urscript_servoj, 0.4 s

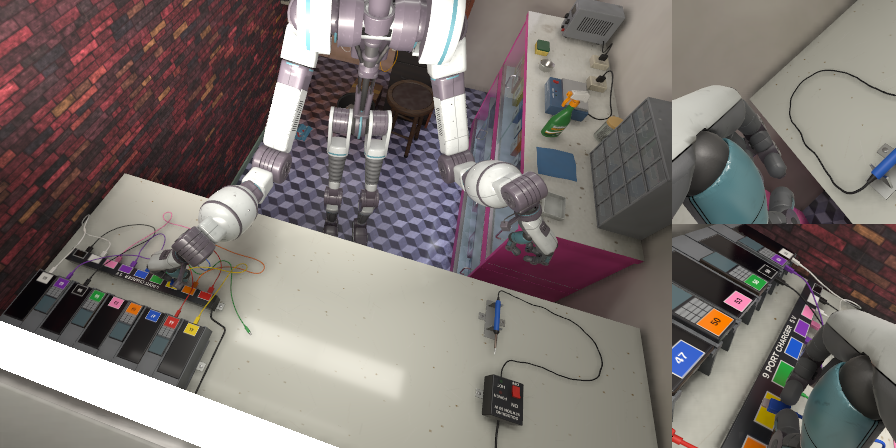R joints 42 13 14 75 -36 -99 76, 718 -587 82, 11 -4 -99, -22 -97 2, 0, tips 24 43 133, 27 70 136, 9 56 79. L joints 30 18 9 111 -15 -110 39, 621 483 200, 0 1 -100, -50 -87 -1, 3, tips 24 -41 133, 27 -75 135, 9 -55 93. Torso joints 568. Base. Camera 1072 -109 1102, -50 2 -86, -4 100 5
servoj([0.7291, 0.2230, 0.2520, 1.3054, -0.6208, -1.7247, 1.3338]) # right
rq_move(255) # right
set_thumb([0.024, 0.043, 0.133]) # right
set_index([0.027, 0.070, 0.136]) # right
set_middle([0.009, 0.056, 0.079]) # right
servoj([0.5235, 0.3208, 0.1558, 1.9392, -0.2582, -1.9277, 0.6753]) # left
rq_move(249) # left
set_thumb([0.024, -0.041, 0.133]) # left
set_index([0.027, -0.075, 0.135]) # left
set_middle([0.009, -0.055, 0.093]) # left
set_torso([0.568])
set_base([0.000, 0.000, 0.0000])

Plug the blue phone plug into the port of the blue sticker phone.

servoj([0.9114, 0.2269, 0.2710, 0.9450, -0.7133, -1.6207, 1.5258]) # right
set_thumb([0.025, 0.053, 0.128]) # right
set_index([0.029, 0.060, 0.129]) # right
set_middle([0.009, 0.055, 0.079]) # right
servoj([0.5247, 0.3207, 0.1563, 1.9409, -0.2576, -1.9296, 0.6748]) # left
set_thumb([0.024, -0.042, 0.134]) # left
set_index([0.027, -0.075, 0.136]) # left
set_middle([0.009, -0.055, 0.094]) # left
set_base([0.000, 0.000, -0.0002])
